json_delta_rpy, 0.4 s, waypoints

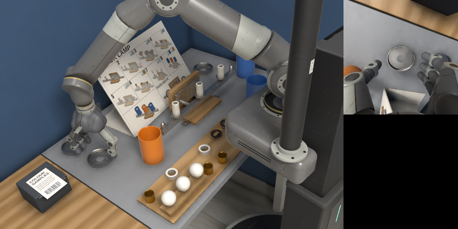R 523 407 55, 1 0 -100, 92 40 1, 101, tips 0 -63 176, 30 61 178, 0 61 178, -30 61 178. Base. Camera -428 796 948, 62 -48 -62, -66 -74 -9

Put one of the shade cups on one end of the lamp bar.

{"arm": {"position": {"x": 0.6, "y": 1.2, "z": -32.9}, "rotation": {"roll": 0.1, "pitch": 0.0, "yaw": 0.0}, "thumb": {"thumb_x": 0.0, "thumb_y": 0.6, "thumb_z": -0.5}, "index": {"index_x": 0.0, "index_y": 0.3, "index_z": 0.0}, "middle": {"middle_x": 0.0, "middle_y": 0.4, "middle_z": 0.0}, "ring": {"ring_x": 0.0, "ring_y": 0.4, "ring_z": 0.0}}, "base": {"forward": 0.1, "left": 0.0, "turn_left": 0.0}}
